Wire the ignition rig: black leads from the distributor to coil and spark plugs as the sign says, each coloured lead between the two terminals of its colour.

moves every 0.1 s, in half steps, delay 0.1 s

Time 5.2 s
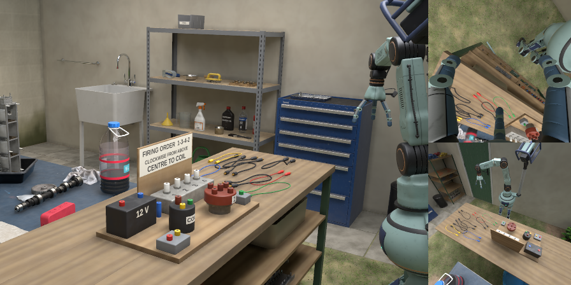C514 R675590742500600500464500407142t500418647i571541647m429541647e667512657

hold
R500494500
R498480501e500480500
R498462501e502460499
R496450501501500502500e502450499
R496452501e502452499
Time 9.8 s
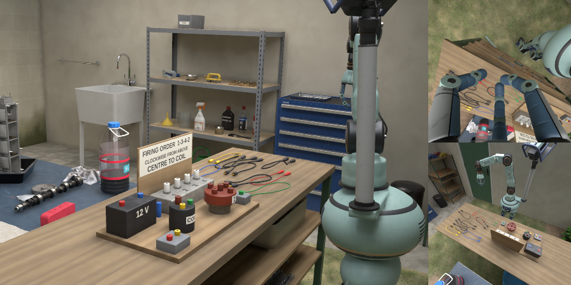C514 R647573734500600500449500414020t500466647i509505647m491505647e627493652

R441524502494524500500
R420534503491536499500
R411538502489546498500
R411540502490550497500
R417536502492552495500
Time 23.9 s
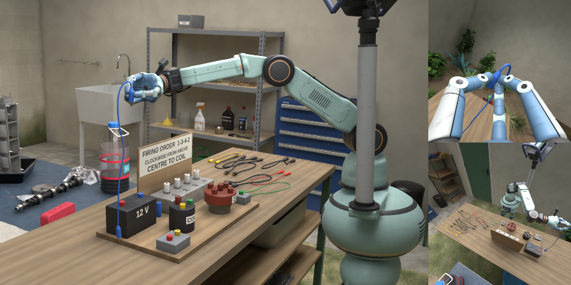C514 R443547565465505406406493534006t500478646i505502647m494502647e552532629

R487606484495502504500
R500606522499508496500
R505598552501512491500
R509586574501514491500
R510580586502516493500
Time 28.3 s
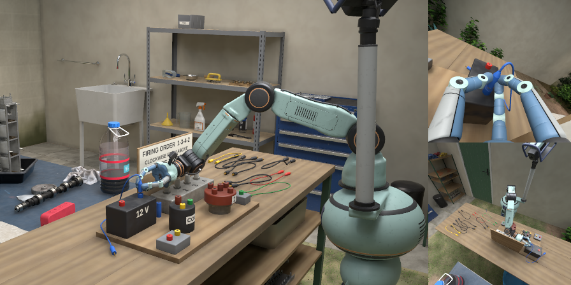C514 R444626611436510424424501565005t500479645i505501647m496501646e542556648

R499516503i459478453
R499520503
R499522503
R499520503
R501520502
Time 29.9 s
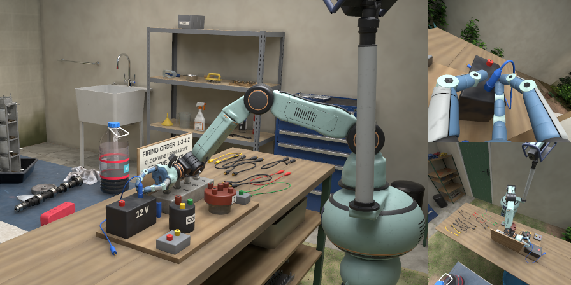C514 R444628611436511424424501565018t500465643i509504647m495503645e542558649

Rt500503502m492505503
Rt500507502m489505503
Rt500506501m487505504
Rm486504505
Rm486502505
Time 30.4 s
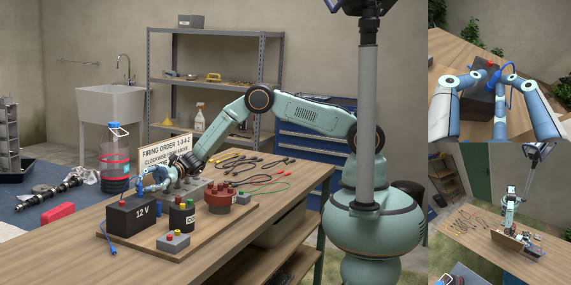C514 R444628611436511424424500565020t500467645i509505647m492506646e542557649

Rm487501505
Rm489499503
R500506504m491498502
R511504524m493497500
R530496544m496497499
R551470538m499498498
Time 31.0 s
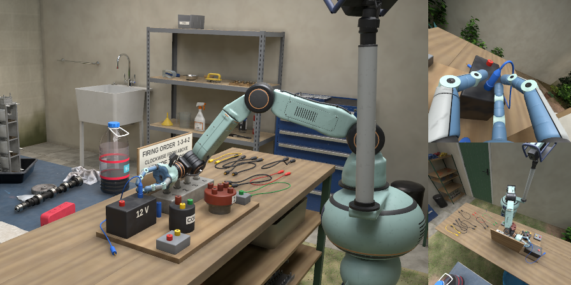C514 R445628613436511424424500565021t500468645i509505647m488504648e542557650

R566442520t500499501m505501498
R565432496m505502499
R552438480t500499501m504502500
R539448479
R528462483
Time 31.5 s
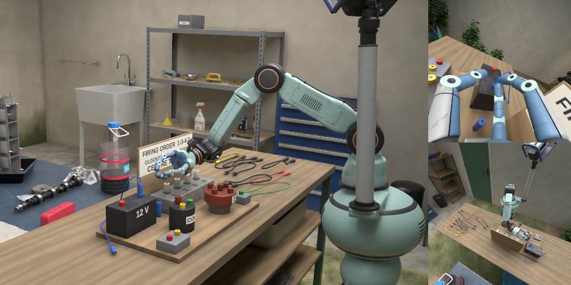C514 R460614616435511425424501565020t500467646i509505647m490504646e551538652

R513480490
hold
hold
hold
hold
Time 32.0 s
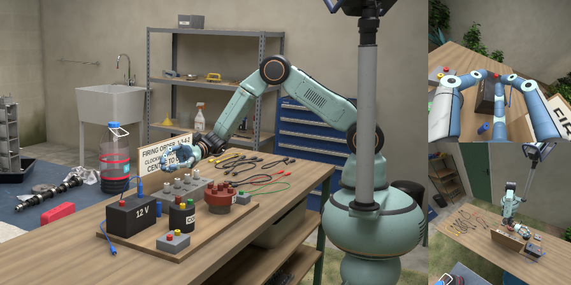C514 R464609614436511424424501565020t500467646i509505647m491505647e554533651

B499502500
B499506500
B498511500
B497517500
B496521500
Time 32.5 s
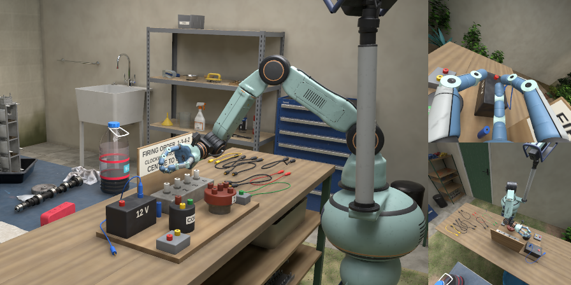C514 R463609611436511424424501565020t500467646i509505647m491505647e553533648

B496524500
B496528500
B495531500
B494533500
B494535500
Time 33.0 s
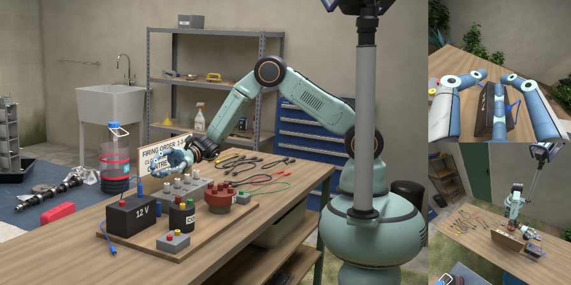C514 R457609597436511424424501565020t500467646i509505647m491505647e548533635

B494536500
B494537500
B494537500
B494536500
B494535501
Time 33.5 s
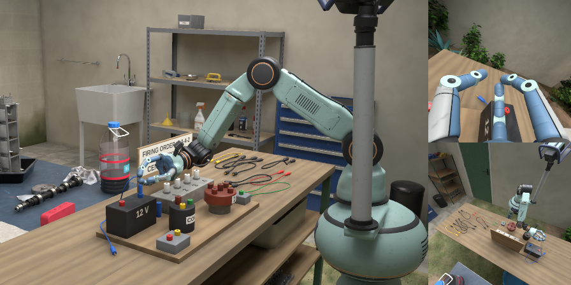C514 R450609578436511424424501565020t500467646i509505647m491505647e541533616

B494533501
B494531500
B495528500
B496525500
B497521500
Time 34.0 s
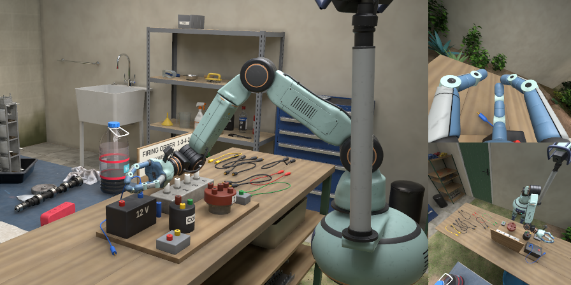C514 R444609561436511424424501565020t500467646i509505647m491505647e535533599

R501500502 B497517500
B498512500
B499508500
hold
hold
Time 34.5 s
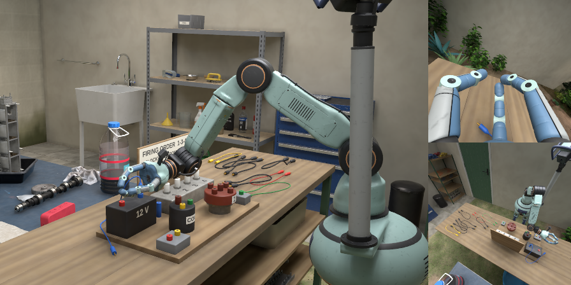C514 R442609554436511424424501565020t500467646i509505647m491505647e532533591

hold
hold
hold
R496472501495496493500
R494438507492490484500
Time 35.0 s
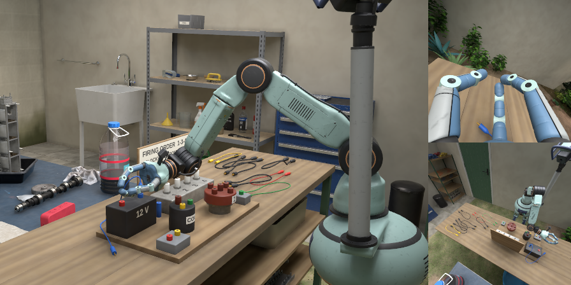C514 R442609554436511424423502564020t500467646i509505647m491505647e532533591

R493412509492486473500
R488398509493484464500
R487394510497486458500
R485404512502490454500
R481428518505498453500
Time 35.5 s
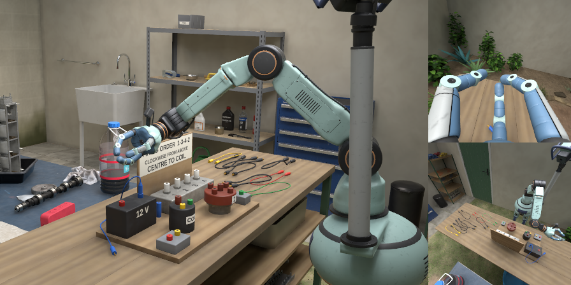C514 R439583556452524416421530554020t500467646i509505647m491505647e539523591

R478460519507506452500
R481502516507510452500
R487534510506512450500
R491548505507514452500
R494550502508516454500
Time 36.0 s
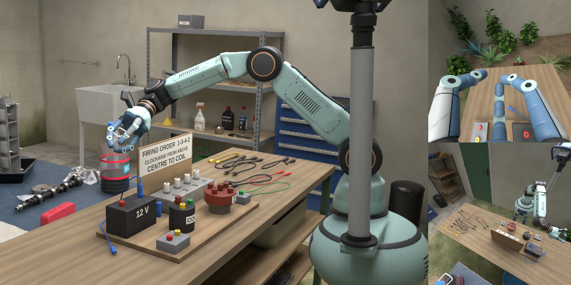C514 R435582561464549421445558561020t500467646i509505647m491505647e539524590

R496548500511518455500
R496548500511520457500
R496548501514522458500
R496550501514524458500
R496550501515526462500
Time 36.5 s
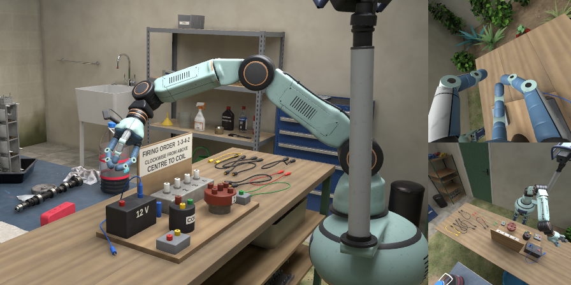C514 R434596561475570433484565574020t500467646i509505647m491505647e533530588

R496550500518528463500
R497550499519532465500
R497550499519532467500
R497552499520532469500
R496554500521536472500
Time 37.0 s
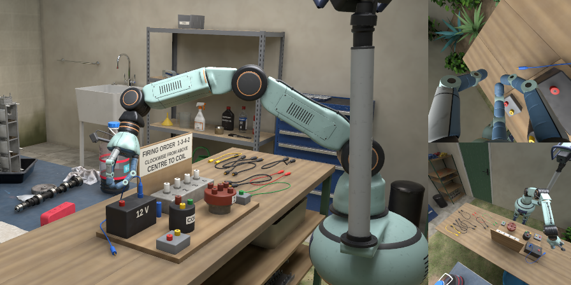C514 R434610562486586451527551582020t500467646i509505647m491505647e527537583

R497556499524538474500
R497556499525538475500
R497558499524538480500
R498562501525538482500
R497568499527540485500
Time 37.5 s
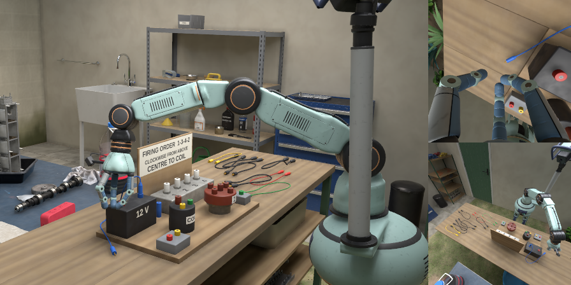C514 R433626563494597475564523573020t500467646i509505647m491505647e522546576

R497570499527540487500
R497570499524536491500
R497566499521530494500
R500556500514518497500
R502544499507508497500
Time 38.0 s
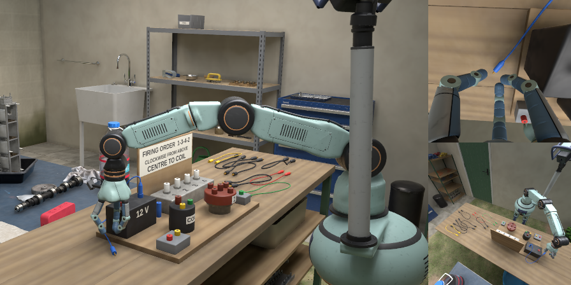C514 R432645563499600498586502551020t500467646i509505647m491505647e517559569

R499524498
hold
R500500500
hold
hold
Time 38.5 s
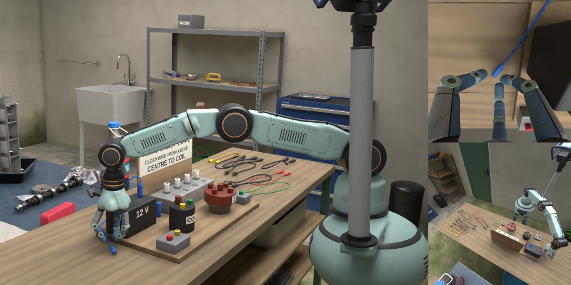C514 R433650563500600500587500549020t500467646i509505647m491505647e516564568

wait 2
R501510502
R502522506
R505532507
R505534507
R504526505
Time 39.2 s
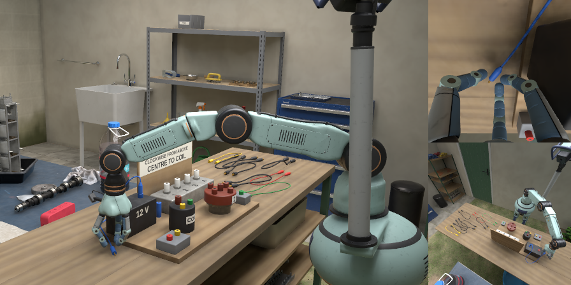C514 R433655564500600500587500549020t500467646i509505647m491505647e516565568

R501518504
R501510502
hold
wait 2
R500504500
R502506499
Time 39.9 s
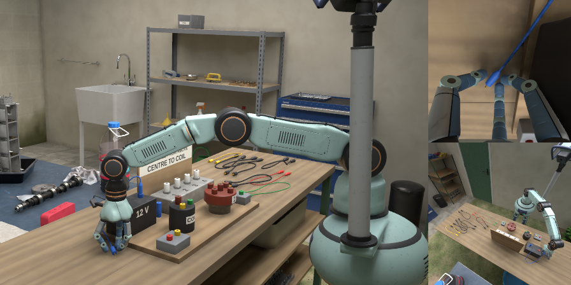C514 R434658565500600500587500549020t500467646i509505647m491505647e515567569

R502508499
R500508500
R500510500
R500500500m501500500
Ri501499500m501501500
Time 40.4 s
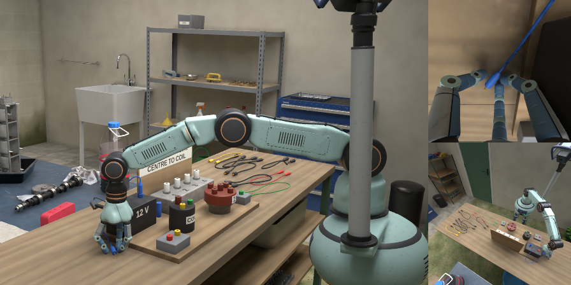C514 R434660565500600500587500549019t500467646i508505647m491504646e515568569

hold
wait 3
Rt500503500i497499500m503498500
R500502500t500504500i496498500m504497500
Rt500504500i495498500m504497500
Rt500504501
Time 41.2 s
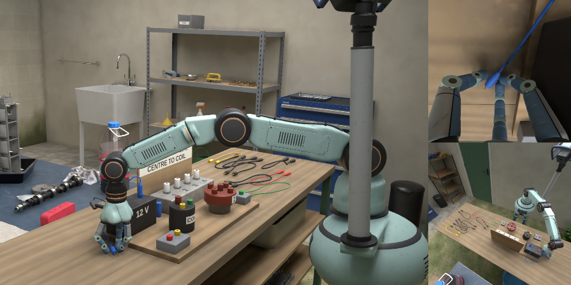C514 R434660565500600500587500549016t500469646i508504647m493504647e515568569

Rt500504500
Rt500505500
Rt500506500
Rt500501500
Rt500504498i491496495m509495495
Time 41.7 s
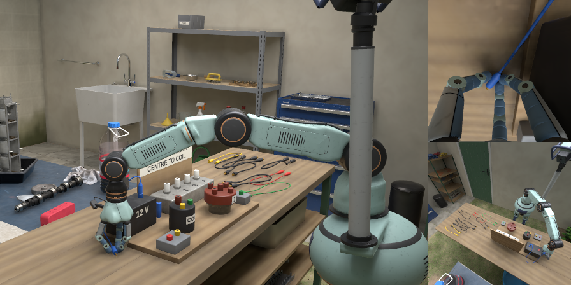C514 R434659565500600500587500549010t500475647i507503648m494503648e515567569

Rt500509495i485492490m515492490
Rt500513494i481490487m519490487
Rt500512495
hold
hold
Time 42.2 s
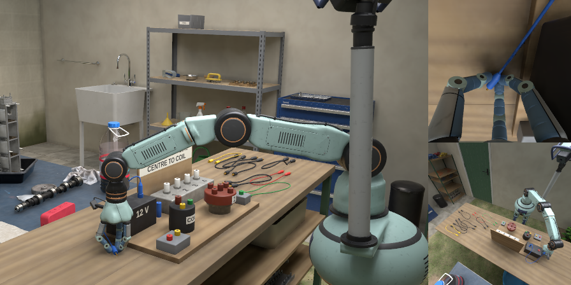C514 R434660565500600500587500549007t500477646i506502647m495502647e515568569

R495502491
R492502484
R491502482
R492502486
hold
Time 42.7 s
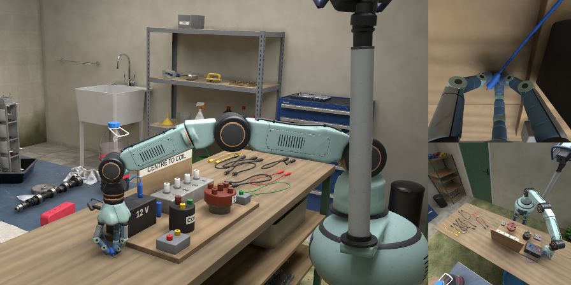C514 R432660562500600500587500549007t500477646i506502647m495502647e515570567

hold
hold
Rt500494499i503503500m497503500
Rt500496498
Rt500496498m497503500
Rt500492500
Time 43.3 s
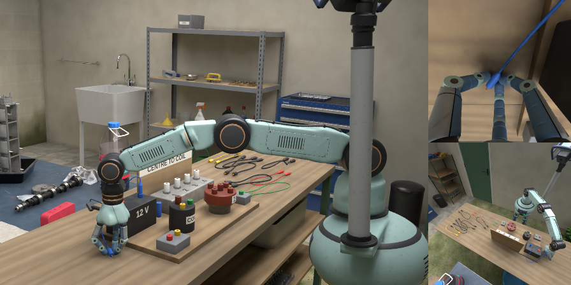C514 R432660562500600500587500549013t500473644i508503646m493504646e515572567

Rt500494502i502503501m498502501
Rt500497502i502504501m497503501
Ri503505501m496503501
R500502500
Ri503502502m497502502
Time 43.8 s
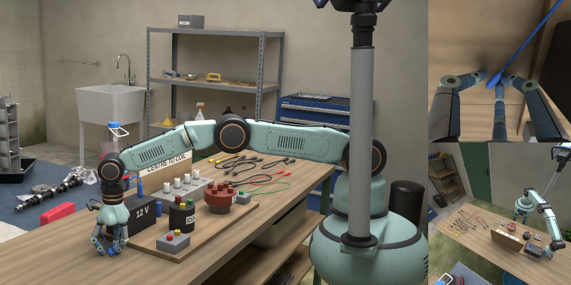C514 R432660562500600500587500549021t500467646i509507646m491506646e514571567

Ri501499502m499500502
hold
hold
R510476494
R522448485
